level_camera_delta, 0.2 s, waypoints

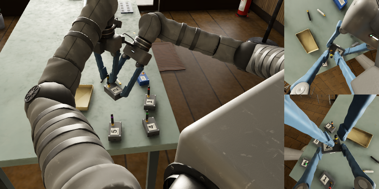R -72 554 668, -48 78 -41, -65 0 76, 68. L -105 505 666, 1 100 -1, 86 -1 -52, 19. Camera 677, 2 66 75, 100 -3 0

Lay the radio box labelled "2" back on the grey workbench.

R500500502500495500491 L500500500500558500500
